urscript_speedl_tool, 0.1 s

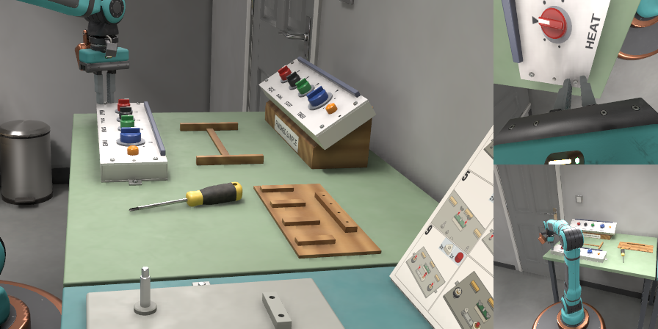R -331 395 1685, 1 100 0, -81 0 -58, 17. Base. Camera 448, 1 31 95, 100 -4 0

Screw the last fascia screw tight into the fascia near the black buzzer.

speedl(in_tool([0.000, 0.000, 0.000, 0.01, 0.00, -1.98]), a=5)
rq_move(215)
set_base([0.000, 0.000, 0.00])
